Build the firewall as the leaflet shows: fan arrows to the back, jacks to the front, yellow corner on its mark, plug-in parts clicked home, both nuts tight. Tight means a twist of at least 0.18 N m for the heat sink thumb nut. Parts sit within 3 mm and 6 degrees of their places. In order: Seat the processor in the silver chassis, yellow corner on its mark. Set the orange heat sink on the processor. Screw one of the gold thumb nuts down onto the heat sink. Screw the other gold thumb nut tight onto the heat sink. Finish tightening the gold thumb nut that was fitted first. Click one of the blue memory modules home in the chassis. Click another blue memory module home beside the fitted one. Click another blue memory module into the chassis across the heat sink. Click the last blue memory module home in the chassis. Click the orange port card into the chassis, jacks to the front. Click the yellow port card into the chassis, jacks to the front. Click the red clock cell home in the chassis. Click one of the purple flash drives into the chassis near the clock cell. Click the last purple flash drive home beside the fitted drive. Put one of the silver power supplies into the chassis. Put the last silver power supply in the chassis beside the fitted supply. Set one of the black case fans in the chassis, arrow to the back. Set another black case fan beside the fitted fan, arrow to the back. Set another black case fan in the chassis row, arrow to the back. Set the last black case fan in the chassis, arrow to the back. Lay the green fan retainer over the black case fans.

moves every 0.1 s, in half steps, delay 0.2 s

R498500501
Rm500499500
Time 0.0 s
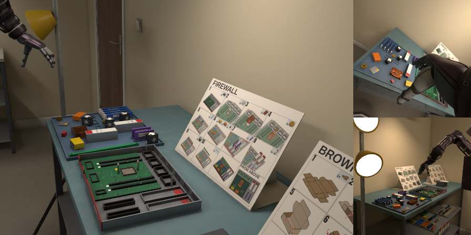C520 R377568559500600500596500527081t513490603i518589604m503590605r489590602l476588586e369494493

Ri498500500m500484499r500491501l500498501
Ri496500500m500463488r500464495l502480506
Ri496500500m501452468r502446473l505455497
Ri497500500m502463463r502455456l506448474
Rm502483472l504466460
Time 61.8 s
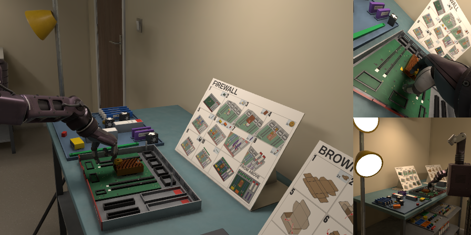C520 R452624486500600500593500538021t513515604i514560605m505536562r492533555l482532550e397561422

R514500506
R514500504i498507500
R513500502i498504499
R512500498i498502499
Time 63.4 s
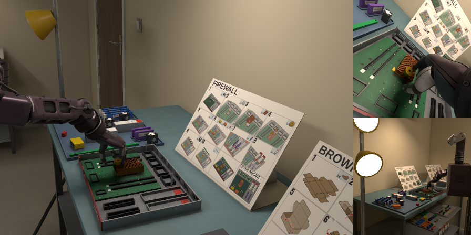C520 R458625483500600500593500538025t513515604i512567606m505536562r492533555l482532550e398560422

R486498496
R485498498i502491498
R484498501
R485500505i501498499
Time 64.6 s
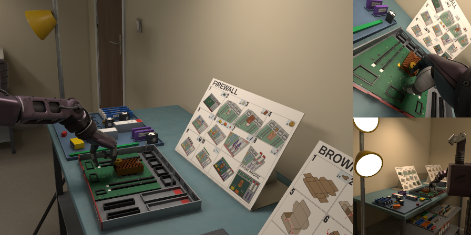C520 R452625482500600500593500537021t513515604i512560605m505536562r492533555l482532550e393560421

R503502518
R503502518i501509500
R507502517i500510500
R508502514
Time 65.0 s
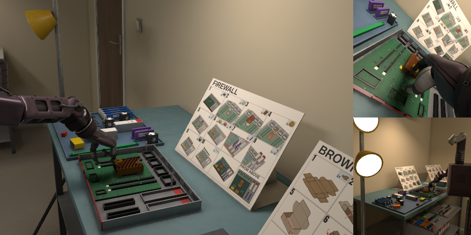C520 R451624485500600500593500537021t513515604i513560605m505536562r492533555l482532550e395561421

R510500514i499510500
R514500510
R514500506i499509500
R514502504i499506500
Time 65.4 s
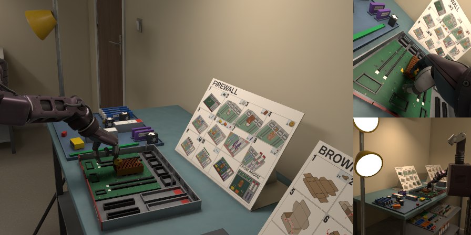C520 R453625487500600500593500538023t513515604i514564605m505536562r492533555l482532550e398561422

R513500502i498504501
R512500498i498501501
R510500497i499496500
R509500495i501493500
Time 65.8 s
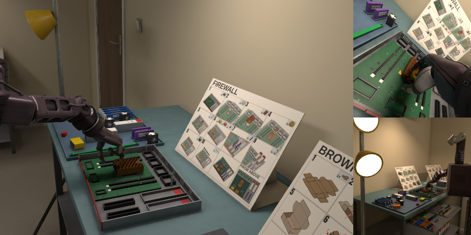C520 R456625488500600500593500538027t513515604i512571606m505536562r492533555l482532550e400561423

R506498494i501493499
R505498490i501493499
R502500487i500494499
R500500485i499493499
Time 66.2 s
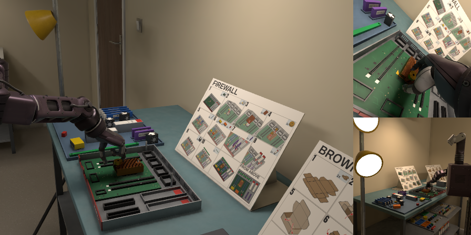C520 R457625487500600500592500538025t513515604i513567606m505536562r492533555l482532550e400561423

R498500486i499492499
R496498487i499491499
R494498487i500490499
R490498488i501489499e486502494
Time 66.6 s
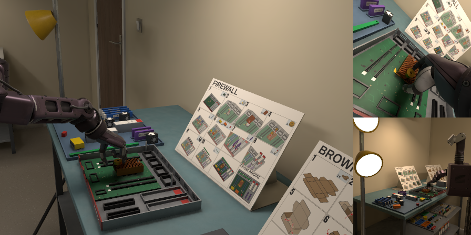C520 R458625484500600500593500538025t513515604i512568605m505536562r492533555l482532550e399560423

R489500491i501488499
R487500491
R486500496i502490499
R483500499i502492499
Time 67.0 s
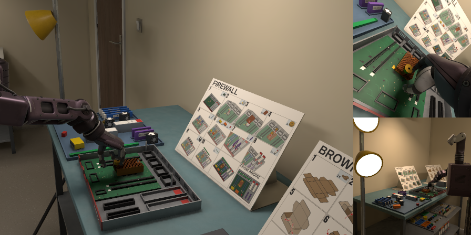C520 R457625481500600500593500537023t513515604i511564605m505536562r492533555l482532550e396560422

R484500501
R485500505i501497500
R487500506i500502501
R490500507i499506501
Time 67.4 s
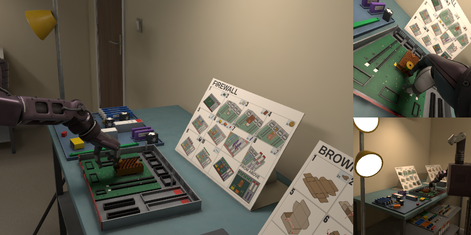C520 R455625480500600500593500537019t513515604i513556604m505536562r492533555l482532550e394560421

R490500509i499506501
R491500513i500506500
R492500515i500506500
R495500518
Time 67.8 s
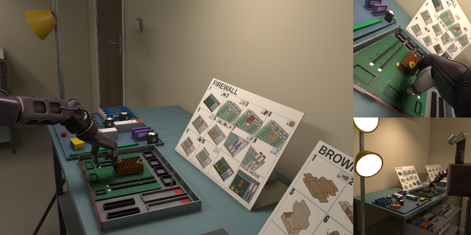C520 R452625481500600500593500537021t513515604i512560605m505536562r492533555l482532550e393560421

R499500517i501506501
R501500518i501507501
R503500518
R504500520i500509501
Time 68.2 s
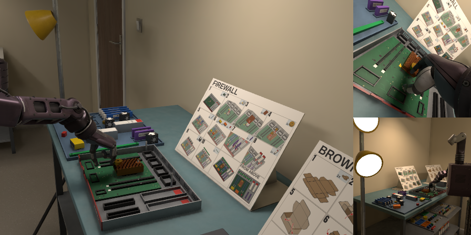C520 R451625483500600500593500537021t513515604i513560605m505536562r492533555l482532550e394561421

R507500517
R508502514i499510500
R510502514i499510500
R514500510i498510500
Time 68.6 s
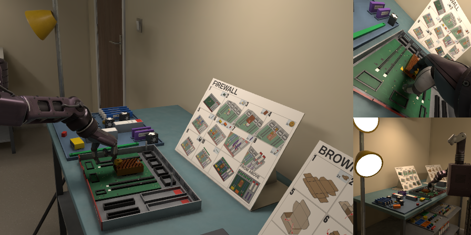C520 R452625486500600500593500538021t513515604i514561605m505536562r492533555l482532550e396561422

R514500506
R514500504i498506500
R513500502i498503500
R512500498
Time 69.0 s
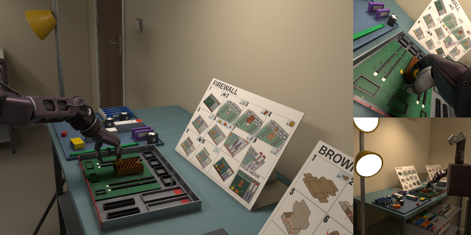C520 R454625488500600500593500538025t513515604i513568605m505536562r492533555l482532550e399562423

R511500497i499498500
R510498497i501495500
R510498497i501494500
R510498497i501494500
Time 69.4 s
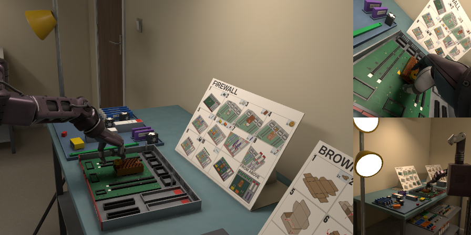C520 R457625487500600500593500538026t513515604i511570605m505536562r492533555l482532550e400561423

R512498498i500494500
R512498498e502506499
R510498499i500496499
R508498500
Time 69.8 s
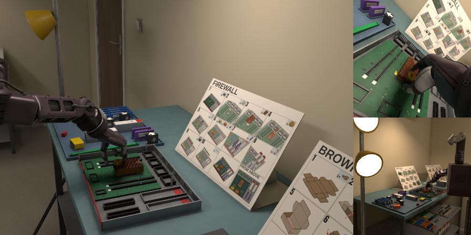C520 R459625486500600500593500538023t513515604i513565606m505536562r492533555l482532550e401561424

R504498501i500501500
hold
hold
hold
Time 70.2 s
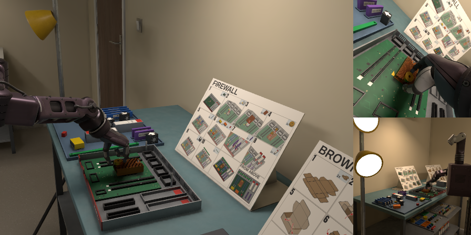C520 R461625486500600500593500538022t513515604i513563605m505536562r492533555l482532550e401562424

R496500499
R493500496
R491500492
R491502492
R491502492
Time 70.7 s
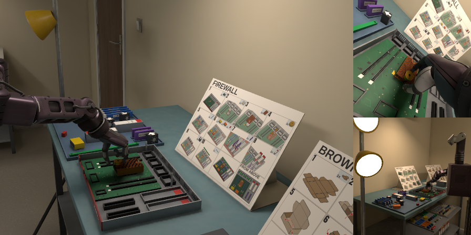C520 R460625485500600500593500538023t513515604i513563605m505536562r492533555l482532550e401562424

R491502492
R489500493
R489500491i500495499
R489500491
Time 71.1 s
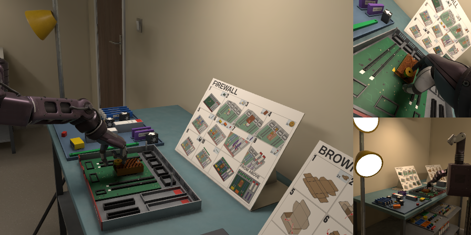C520 R459625483500600500593500538025t513515604i512568606m505536562r492533555l482532550e398561423

R489500491i501492499
R488500493i502492500
R485500498i502491500
R484500501
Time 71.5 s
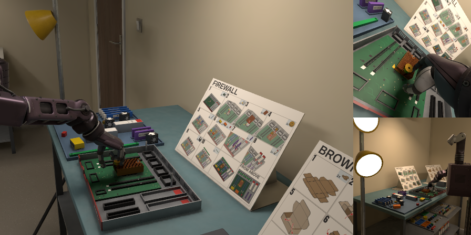C520 R457625481500600500593500537024t513515604i512567605m505536562r492533555l482532550e396560422

R484500503i501493499
R485500507
R488500510i501497500
R491500511i501500500
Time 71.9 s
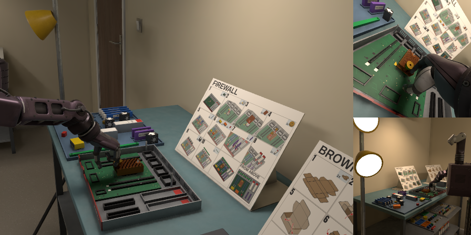C520 R454625480500600500593500537021t513515604i513560605m505536562r492533555l482532550e394560421

R493500512i500501501
R494500514i500503501
R495500516i500504501
R497500518i500505500
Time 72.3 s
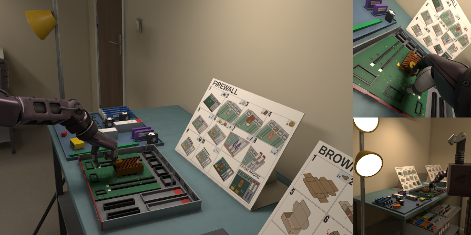C520 R452625482500600500593500537020t513515604i513558605m505536562r492533555l482532550e393560421

R499500517i500506500
R501500518i500507500
R503500518i500509501
R507502517i500510501
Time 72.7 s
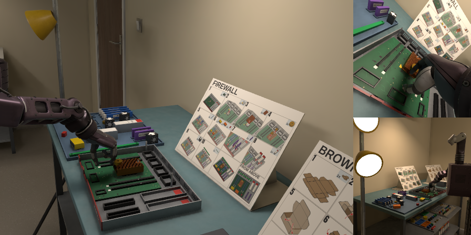C520 R452625484500600500593500537020t513515604i513558605m505536562r492533555l482532550e395561421

R508502514i499510501
R510502512i499510501
R512502511i498510501
R514500506i498510500
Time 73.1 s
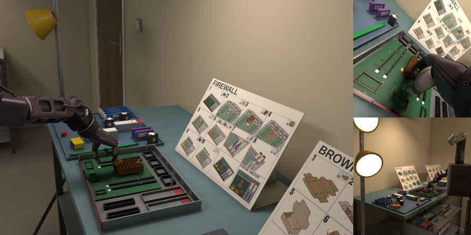C520 R452625487500600500593500538021t513515604i514561605m505536562r492533555l482532550e397562422

R514500504
R513500502i498505500e507506502
R512500498i499502500e502506501
R511500497i499498500
